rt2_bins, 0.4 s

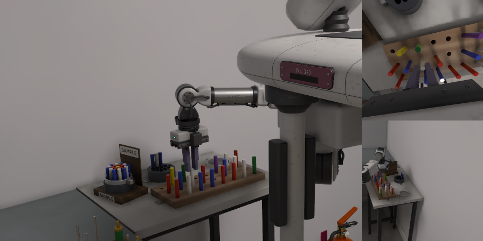R 663 131 85, -1 0 -100, 19 -98 0, 17. Camera -630 677 576, 90 -36 -24, -39 -92 -6

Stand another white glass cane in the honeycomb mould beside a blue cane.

0 128 128 138 128 128 128 254
